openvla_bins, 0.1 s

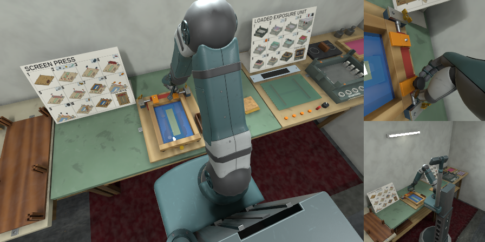R -41 -168 902, 30 30 91, -73 -54 42, 33, tips 15 23 124, 23 71 125, 6 70 125. Base. Camera 766, 0 -50 -87

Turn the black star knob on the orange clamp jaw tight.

128 128 128 128 128 128 67 128 129 128 128 127 128 128 126 128 128 128 128
